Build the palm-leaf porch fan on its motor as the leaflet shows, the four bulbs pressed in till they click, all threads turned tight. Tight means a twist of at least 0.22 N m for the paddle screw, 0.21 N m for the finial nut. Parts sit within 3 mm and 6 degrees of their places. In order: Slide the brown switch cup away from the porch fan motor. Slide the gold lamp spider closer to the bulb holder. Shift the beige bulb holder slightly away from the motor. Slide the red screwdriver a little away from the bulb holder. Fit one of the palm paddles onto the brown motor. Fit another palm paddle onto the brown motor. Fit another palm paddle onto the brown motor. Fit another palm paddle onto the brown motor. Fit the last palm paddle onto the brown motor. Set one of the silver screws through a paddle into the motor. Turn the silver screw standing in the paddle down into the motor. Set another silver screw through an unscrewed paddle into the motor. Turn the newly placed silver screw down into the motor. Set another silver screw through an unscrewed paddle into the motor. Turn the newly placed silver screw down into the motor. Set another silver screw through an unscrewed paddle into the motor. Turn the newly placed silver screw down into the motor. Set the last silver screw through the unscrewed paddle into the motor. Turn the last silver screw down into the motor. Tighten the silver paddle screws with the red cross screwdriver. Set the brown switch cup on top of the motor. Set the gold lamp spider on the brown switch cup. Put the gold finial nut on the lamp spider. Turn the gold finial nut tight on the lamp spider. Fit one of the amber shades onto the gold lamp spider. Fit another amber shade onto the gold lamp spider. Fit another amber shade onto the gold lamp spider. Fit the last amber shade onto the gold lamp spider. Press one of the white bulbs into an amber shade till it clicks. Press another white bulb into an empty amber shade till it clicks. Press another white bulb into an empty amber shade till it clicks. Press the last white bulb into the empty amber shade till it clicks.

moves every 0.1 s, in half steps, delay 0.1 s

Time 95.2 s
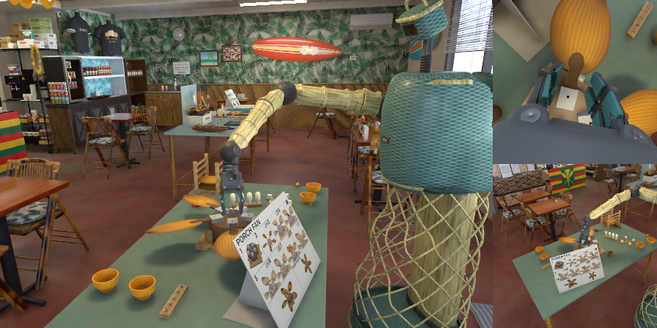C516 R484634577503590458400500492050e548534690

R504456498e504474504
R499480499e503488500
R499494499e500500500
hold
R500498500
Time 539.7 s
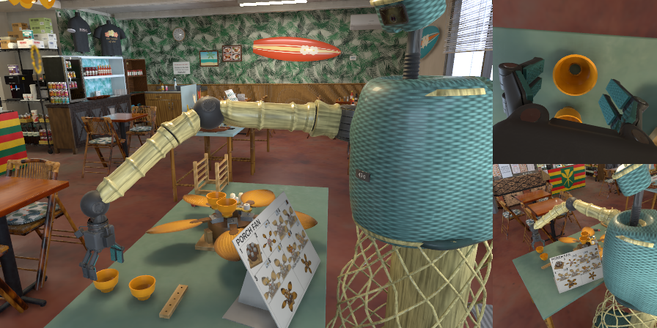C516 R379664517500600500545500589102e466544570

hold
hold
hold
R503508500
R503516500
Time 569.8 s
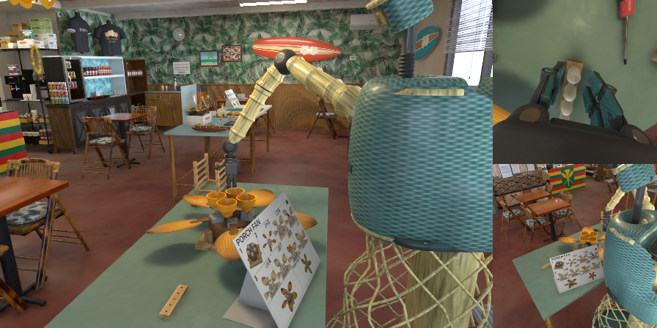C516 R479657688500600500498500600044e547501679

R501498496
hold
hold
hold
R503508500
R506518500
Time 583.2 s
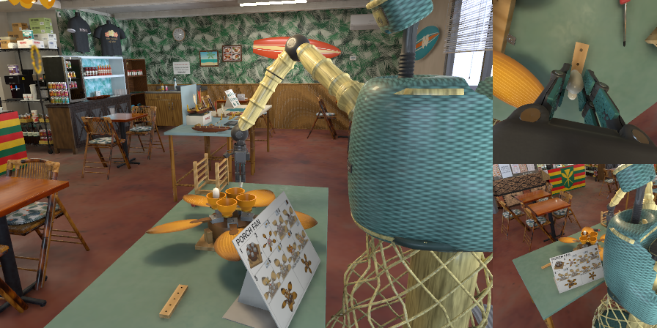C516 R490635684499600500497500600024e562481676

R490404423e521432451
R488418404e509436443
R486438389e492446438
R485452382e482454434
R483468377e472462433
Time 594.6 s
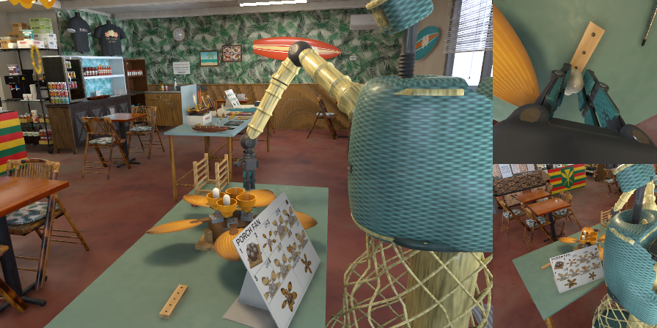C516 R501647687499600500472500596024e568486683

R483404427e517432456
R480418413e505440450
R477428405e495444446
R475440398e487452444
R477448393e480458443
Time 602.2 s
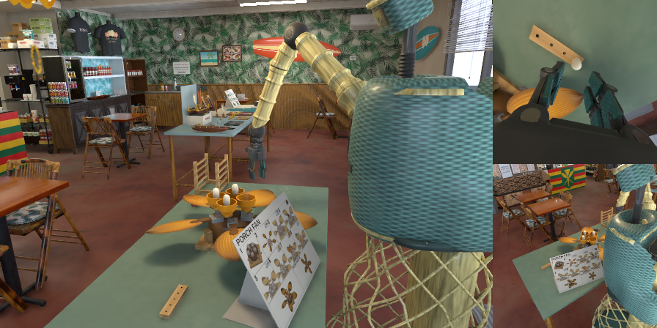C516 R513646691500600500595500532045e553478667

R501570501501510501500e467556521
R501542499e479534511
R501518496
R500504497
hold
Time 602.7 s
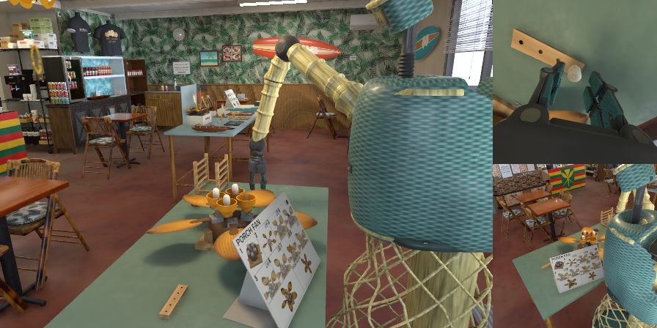C516 R513657692500600500596500528045e548486670

hold
R501508499
R500516497
R500528497
R500536497
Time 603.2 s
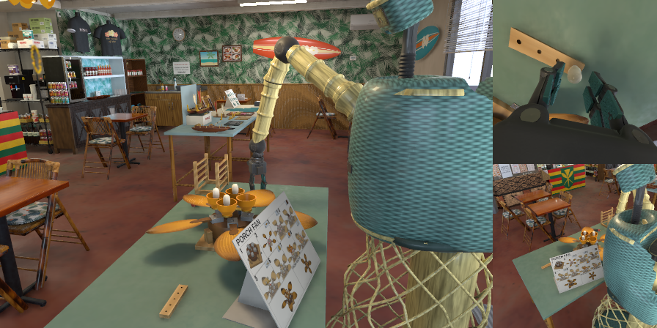C516 R513661691500600500596500528045e546489670

R499534499
R500524500
R501510499
hold
hold
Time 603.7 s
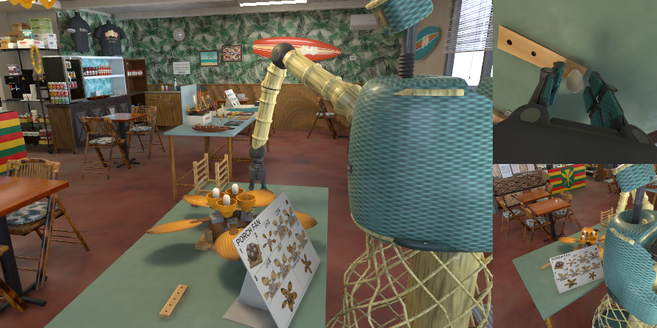C516 R513666692500600500596500528045e543494672

R501500499500500500460
R501500499500500500460
R501500499500500500461
hold
hold
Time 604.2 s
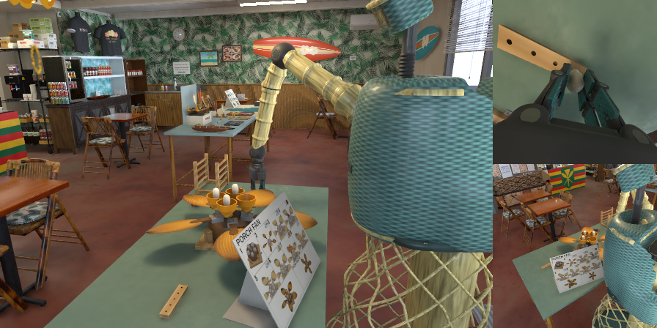C516 R513666691500600500596500528024e543494672

hold
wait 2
R499482499
R499464499
R500444497
R501426496
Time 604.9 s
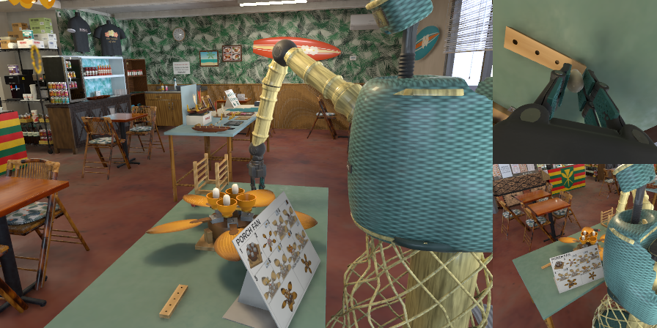C516 R513660691500600500596500528024e546488670

R497404489
R498390479
R493386463e546414450
R493392449
R489404432
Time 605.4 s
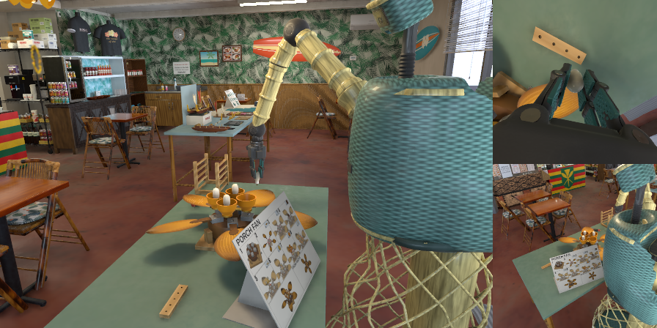C516 R512631684499600500596500528024e558466658

R484416417
R484430403
R482444393
R482462387
R482474385e492472430
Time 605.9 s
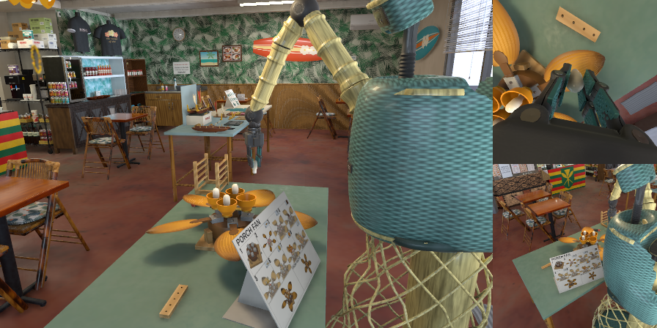C516 R508614658500600501596500528024e560451634

R480482380
R479484382
R480486380
R482488379
R480494380
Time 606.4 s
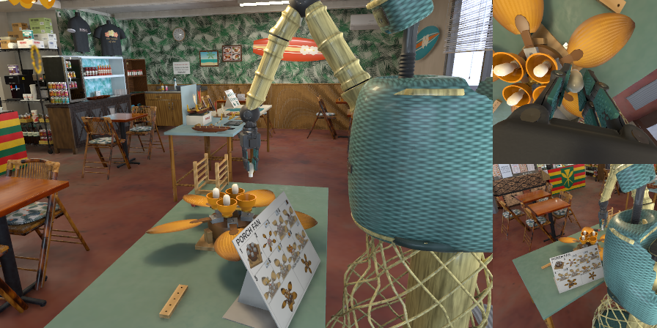C516 R503609626500600501596500528024e556445611

R480502383
R482518390e473510444
R484536406e459522456
R489558441
R495572473
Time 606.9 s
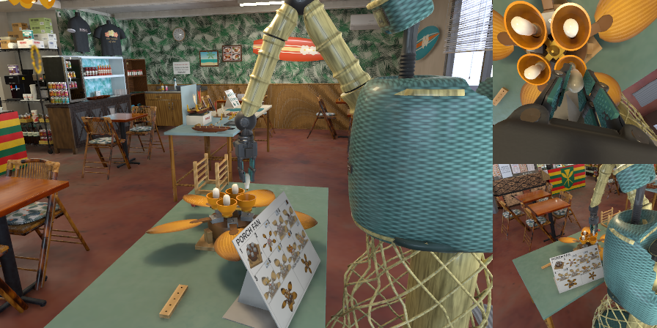C516 R499616600500600501596499528024e546449594

R498560493
R500540500
R501518499
hold
hold
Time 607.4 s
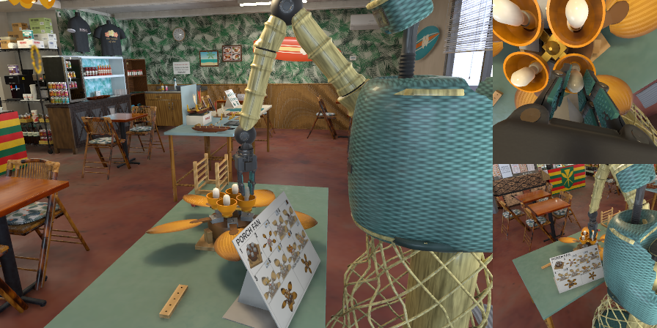C516 R498626599500600500596500528024e538455595

R500500500
hold
R500506500
R499512501
R499516501
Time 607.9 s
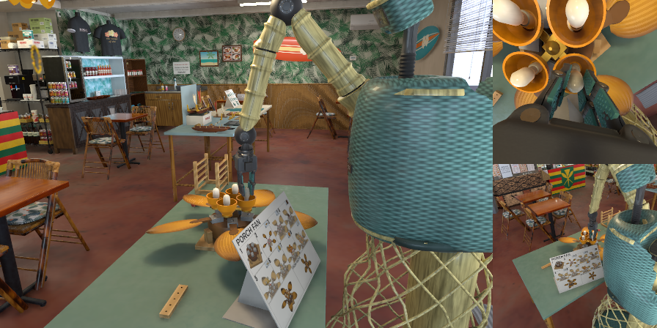C516 R498627599500600500596500528024e536456595

R500514500
R500512500
R500512500
hold
hold
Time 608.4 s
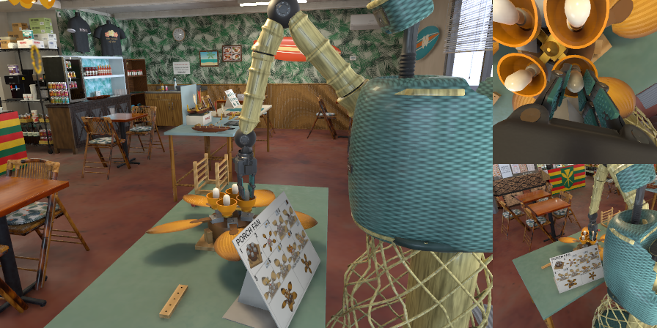C516 R498629599500600500596500528024e534458595

R500512500
R500516500
R500522500
R499528501499500499500
R499532501
R499532501
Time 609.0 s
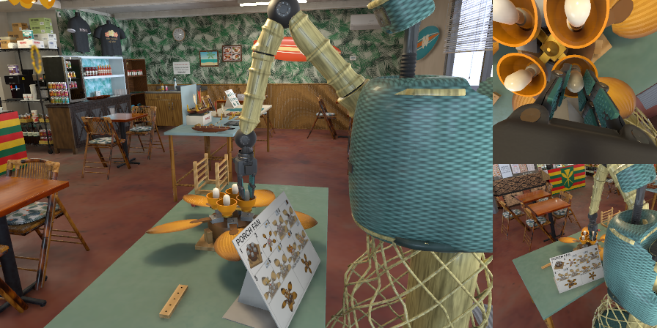C516 R498630599500600500596500528024e534458596

R499534501
R499532501
R499520501
R499510501
R499502501
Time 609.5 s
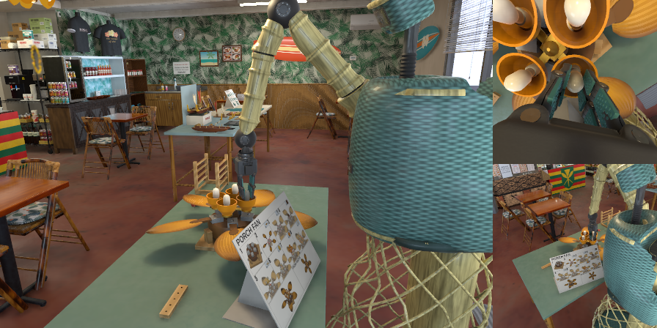C516 R498630599500600500596500528024e534458595

R499496501
R499494501
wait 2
R499498501
R500500500500500500518
hold
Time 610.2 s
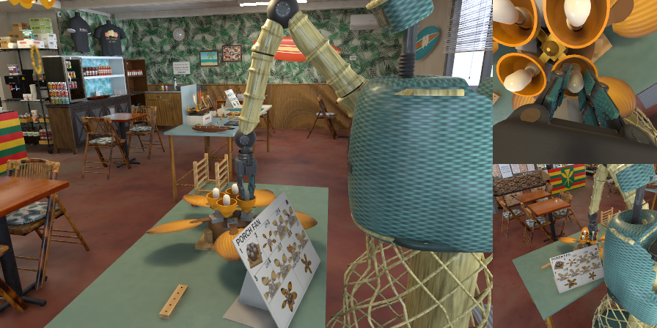C516 R498630599500600500596500528024e534458596

hold
hold
hold
hold
R500480500
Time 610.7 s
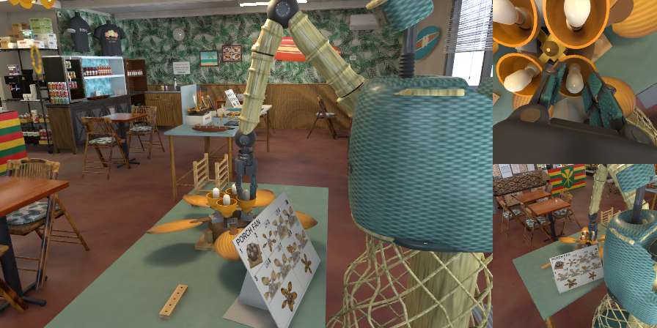C516 R498630599500600500596500528042e534458596

R499456499
R494442500500496500500
R484440499500488500500
R452446502500468500500
R419456504500450500460e508498541
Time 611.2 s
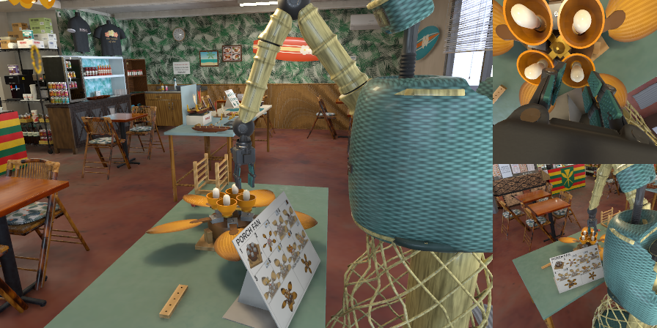C516 R493615599500600500592500539042e545450597

R397474505500446500460
R386488505500450500462
R381498504500450500500
R381502504500450500500
R383508505499450501500
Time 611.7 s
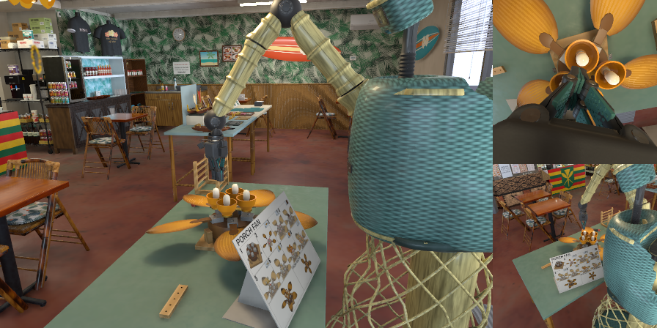C516 R463612601501600500562499578000e535459609

R383514505499450501500e445568550
R386524505499444501500
R388534502500438503500
R397550502500434503500
R405566502500430503500
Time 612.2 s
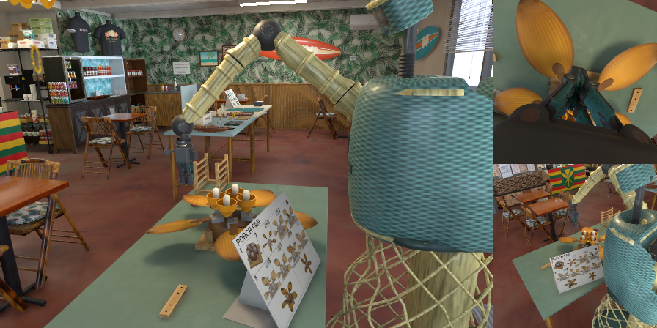C516 R432619603501600500511500599000e518481621

R424584503499428501500
R443598502499432501500
R467598500500452503500e461588518
R487584496500474503500
R498560496
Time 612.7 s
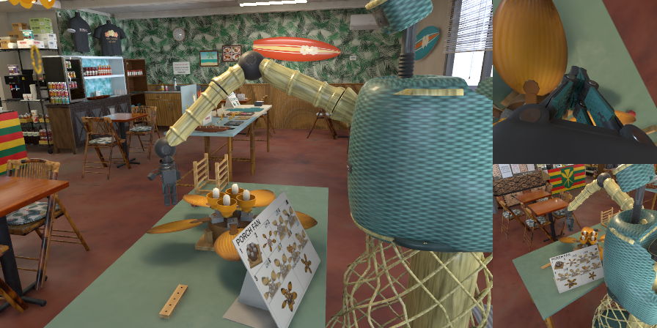C516 R418643604502600500462500592000e506507626

R501540496
R500518497500500503500
hold
hold
hold
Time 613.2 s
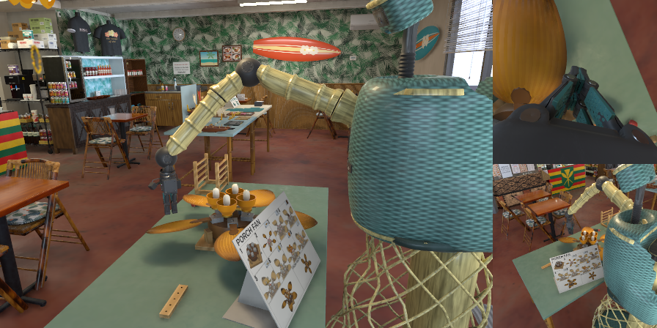C516 R418648603500600500461500592000e504510626

R503516500
R504534501
R503542503
R501536501
R504524498
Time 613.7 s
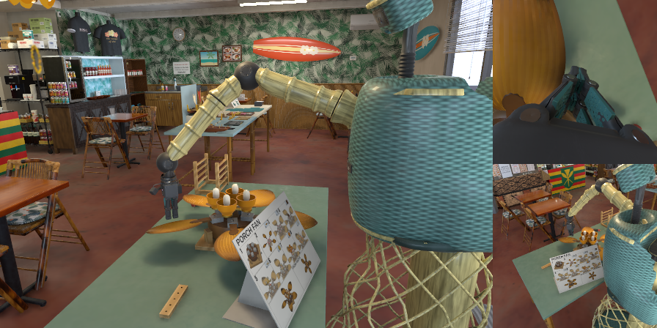C516 R419656604500600500461500592000e502515625

R505510494
R505502491
R504500490
R503498491
R503498491
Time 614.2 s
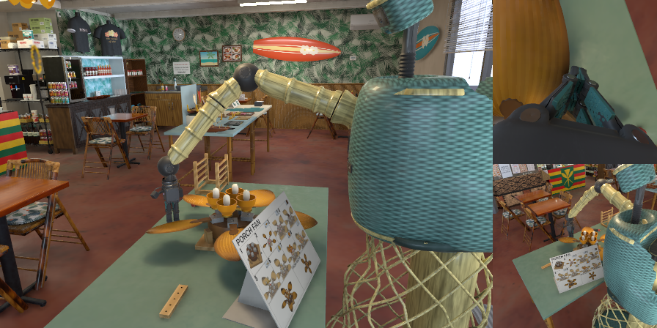C516 R420657602500600500461500592000e502515624

hold
hold
hold
R499496504
R496488510
R497472509
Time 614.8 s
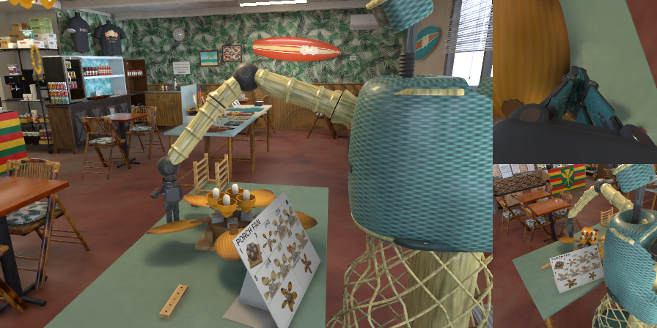C516 R420657602500600500461500592000e502515624

R502454507500504500500
R515442519500520500500e525454518
R531438540500538500500
R548446566500548500500
R560458586500552500500
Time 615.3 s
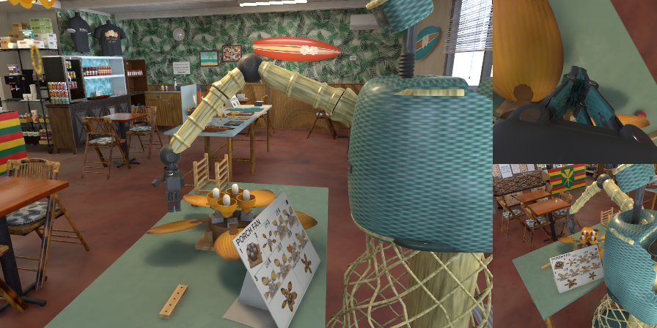C516 R424643609500600500480500598000e510501629

R566472594499548499500
R568478597500544497500
R570484595501546499500
R570486595501550499500e544464538
R570490595501546499500
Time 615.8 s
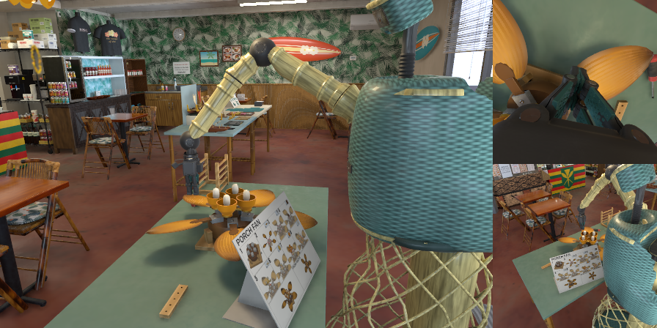C516 R442637635500600500525500597000e522488640

R570494598500544500500
R567504595500550500500
R561518587501554499500
R547536563501548499500
R530550541501536499500
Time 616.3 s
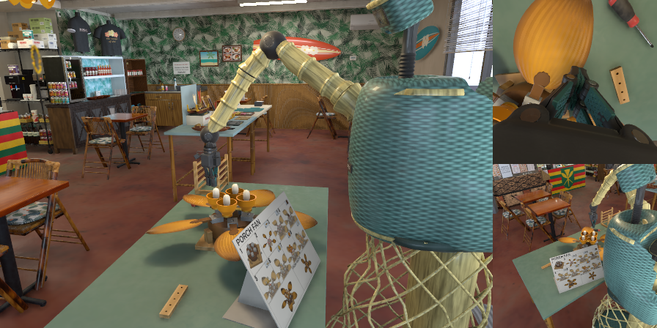C516 R460639660499600500566501575000e530485648

R513546518501520499500
R502534504
R499516499
R500504497
hold
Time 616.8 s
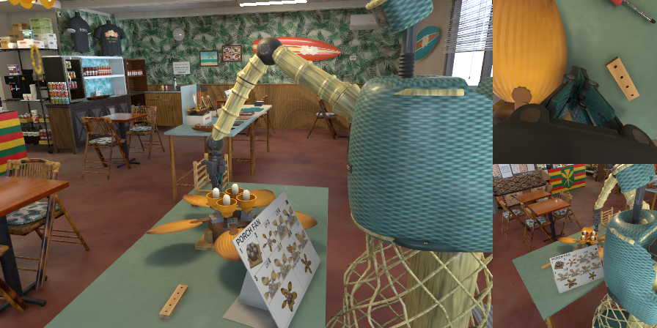C516 R462648664500600500576500565000e526490648

hold
R501516499
R503532500
R503540500
R500538500e488528510
